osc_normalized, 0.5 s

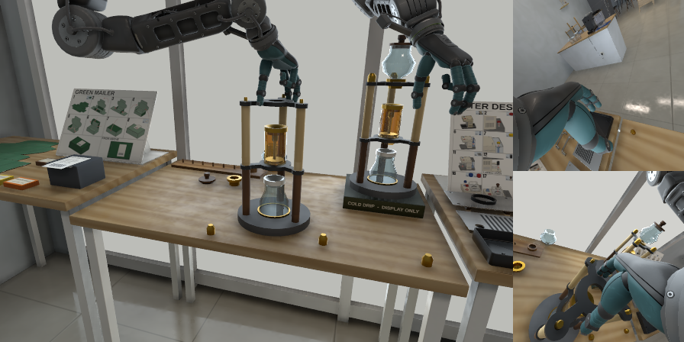R 173 120 1068, 0 1 -100, -26 96 1, 96, tips 15 -10 124, 24 101 125, 7 104 125, -10 40 61. L 449 327 1074, 0 -1 -100, -100 1 0, 69, tips 15 -5 125, 24 -89 126, 6 -89 125, -10 -40 66. Base. Camera 859 -290 1146, -84 44 -32, 46 89 1

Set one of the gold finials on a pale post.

[0.005, -0.003, 0.063, 0.000, 0.000, -0.007, -0.92, -0.002, 0.028, 0.002, 0.001, -0.013, 0.001, 0.000, -0.021, 0.001, -0.003, 0.002, 0.017, 0.000, 0.000, 0.000, 0.000, 0.000, 0.000, -0.44, 0.000, 0.000, 0.000, 0.000, 0.000, 0.000, 0.000, 0.000, 0.000, 0.000, 0.000, 0.000, 0.000, 0.000, 0.000]
